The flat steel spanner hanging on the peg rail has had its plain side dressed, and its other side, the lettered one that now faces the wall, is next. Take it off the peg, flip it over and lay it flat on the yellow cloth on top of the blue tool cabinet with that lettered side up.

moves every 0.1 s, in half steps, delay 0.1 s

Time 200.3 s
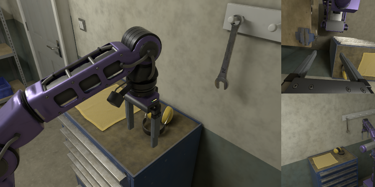C533 R499606357499600500431499573080e429579320

hold
R510502510504500497500
R525504525508498490500
R545508543513496484500
R561508559521496479496
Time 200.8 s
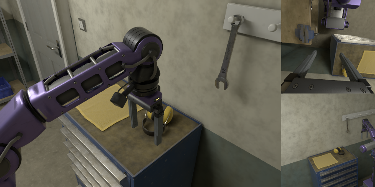C533 R504606362505600506430500572080e430579321

R572508568524498477500
R571506569525500472500
R571504569525502471500
R568502568526502473497
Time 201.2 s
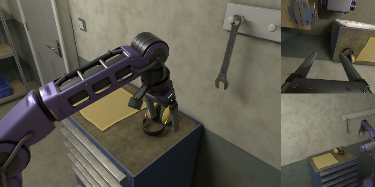C533 R520608377524594523430500571076e433580323

R567500565526504473500
R566498562525506472500
R563494560525506471500
R562494557525506471497
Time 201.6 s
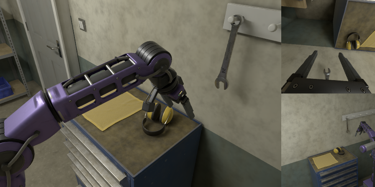C533 R534608391542582538433500574073e434580324

R557490554525508472500
R555490554525508472500
R552488550524506470500
R550484546524506470497
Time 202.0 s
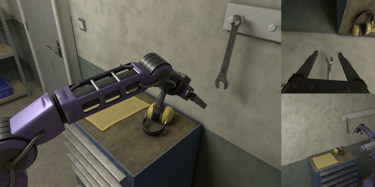C533 R546606402559564549437500577070e434581325

R546482544523506471500
R546482544523506471500
R543480542522506469500
R539478540522504469497
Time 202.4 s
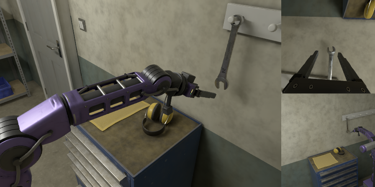C533 R556602412573541554440500580067e436582328

R537476537521502471500
R538476535521502471500
R533472535522500469500
R531470531522500469497
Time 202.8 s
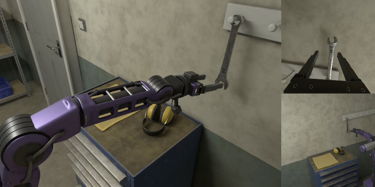C533 R563597420580515558441500581064e441584331

R528468527522500469500
R521466528522498469500
R521466523523496471500
R518464521523496471497
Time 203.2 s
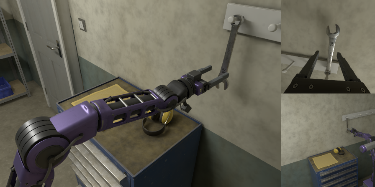C533 R569589425580488559441500580061e450588333

R515464522521494471500
R512462520521490471500
R510464515522488473500
R507466513521488475500
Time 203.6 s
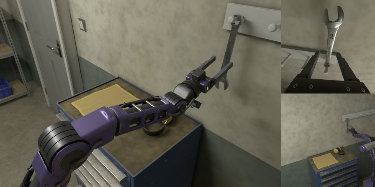C533 R572581429571462559436500577058e459594336

R503472511516490479500
R502478505512494486497
R499486502508496490497
hold
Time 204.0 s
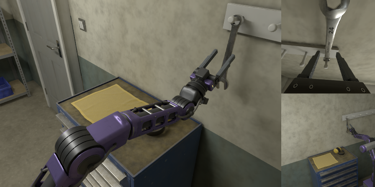C533 R572577431563449559432500573055e465598338

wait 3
R500500500
hold
hold
R511498509500500500497
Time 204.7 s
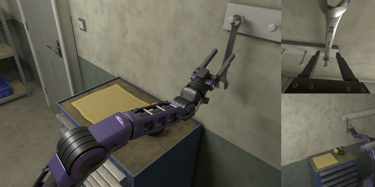C533 R572576431562449559432501573055e465599338

R523496517
R527496522500500500496
R522494519500500500494
R516494516
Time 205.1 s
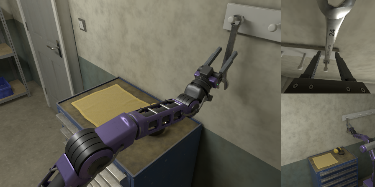C533 R577575434562449559432501573046e469604342

R514496512
hold
R503500502
hold
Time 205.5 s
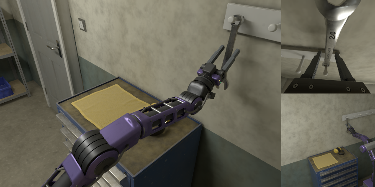C533 R579575436563449559432501573046e471606343

R500500500500500500460
R500500500500500500460
R500500500500500500460
R500500500500500500468
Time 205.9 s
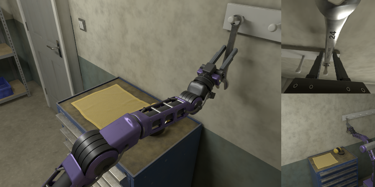C533 R579575436563449559432501573025e471606343

hold
hold
R497498498
R494492494
R490488490
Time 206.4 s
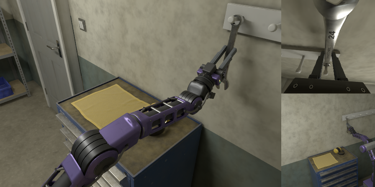C533 R579575436563449559432500573024e470605343

R484488487
R488492489
R494494494
hold
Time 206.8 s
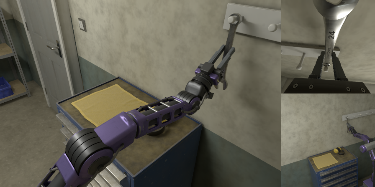C533 R577573434563449559432501573024e468602341

hold
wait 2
R495496497
R489494491
R482492483
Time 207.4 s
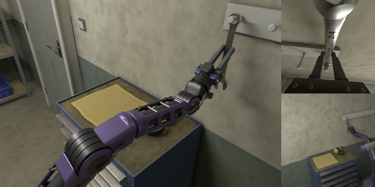C533 R575573433563449559432501573024e467601340

R479494479
R479496479
R478494478
R476494477
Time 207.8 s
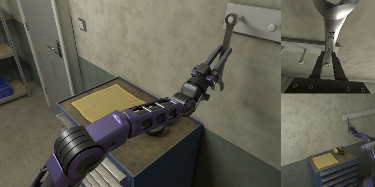C533 R571572428563449559432501573024e463596336

R472494475
R471496475
R471496475
R472502489496502507500
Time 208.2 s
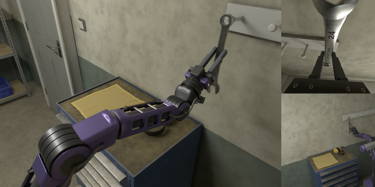C533 R565571423563449559432501573024e456591332

R469512510488502514500
R454526536482500520500
R444538556480500523500
R434544569480498523500
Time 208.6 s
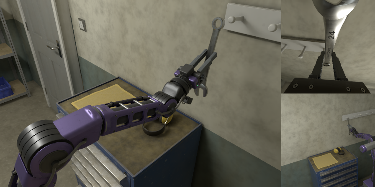C533 R555577429569465564432500573024e447586331

R432548572479494521500
R432548572480490519500
R432548572480488519500
R432548569481486517500
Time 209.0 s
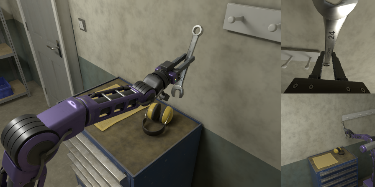C533 R540587445568486572428500569024e441584333

R430550568481484517500
R427552569481484517500
R425550568480484516500
R426550567481484514500
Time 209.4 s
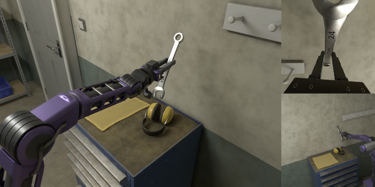C533 R525599460560505580420500560024e437584337

R427550565481486514500
R426552564479486513500
R422552562479484513500
R426556559479484513500
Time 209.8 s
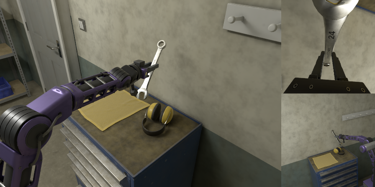C533 R509610473549524584414500550024e433586345

R424554558480484512500
R423556556479484509500
R424558554478484511500
R422560553476484510500e487524548
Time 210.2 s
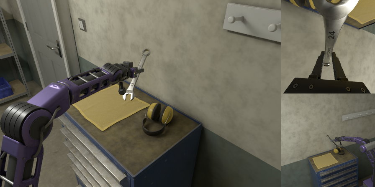C533 R492623486536541584408500540024e430590354

R424560549477482508500e489528549
R421562547477482508500e493530549
R425564545477482508500
R423568544476482507500
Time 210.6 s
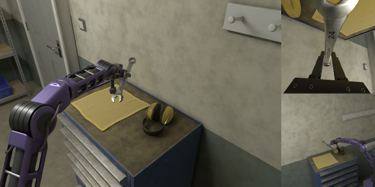C533 R475637496522557579404500527024e428596365

R427572540476482505500
R430574534476484505500
R434578532476484505500
R439584528477484503500
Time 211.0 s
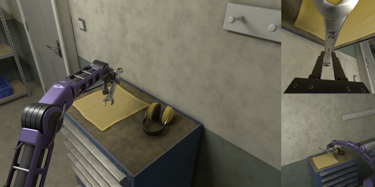C533 R460653504510572569401500515024e428607376

R447588521477486503500
R463580514480492503500
R477572508486494501500
R486554504490496501500
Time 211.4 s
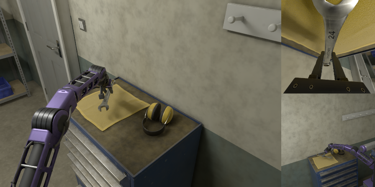C533 R451671508504581559400500507024e427618385

R493534501493498501500
R497516498
hold
R501498498
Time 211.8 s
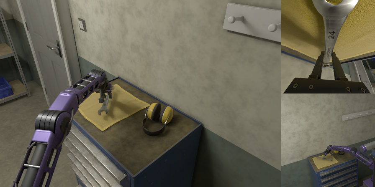C533 R450676508503583556400500506024e427620387

hold
R500502500
R500512500
R500524500
R501528498
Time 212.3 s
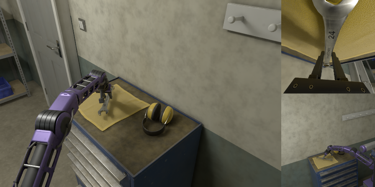C533 R451678508503583556400500506024e427621387

R501526498503500499500
R499522497
R498514499
R500504500
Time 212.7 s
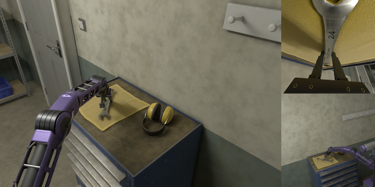C533 R451683508504582557400500506024e427620387

hold
hold
R500504500500500500516
hold
hold
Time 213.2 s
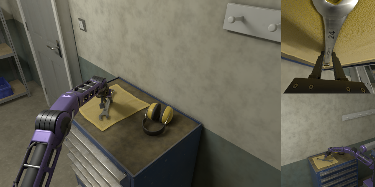C533 R451683508504582558400500506038e427620386

hold
R499496497497500501507
R498480492
R500462484500500500511
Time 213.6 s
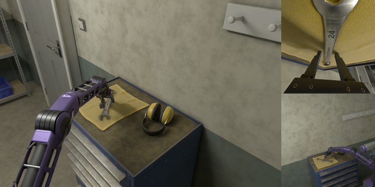C533 R451683507503582557400500506047e427619386

R499446477
R500438468500500500510
R497434460
R499432453500500500509
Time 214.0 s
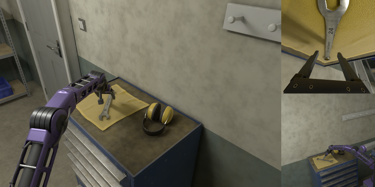C533 R450671502503582557400500506068e426610379

R497436452
R498448462500500500504
R499462472
R500480484
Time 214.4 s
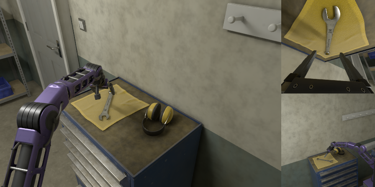C533 R450658493504582558400500506080e425601371

R499490493
hold
hold
hold
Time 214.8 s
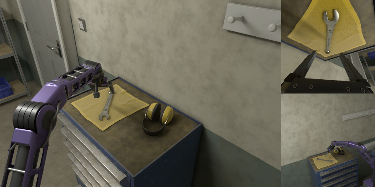C533 R450656491503582557400500506080e425600370

hold
hold
hold
hold
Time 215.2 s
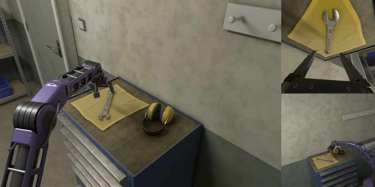C533 R450657491503582557400500506080e425600370

hold
hold
hold
hold
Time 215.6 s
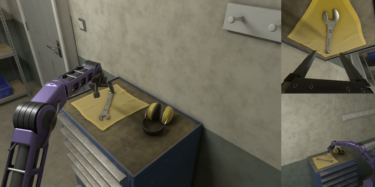C533 R450657491504582557400500506080e425600370

done
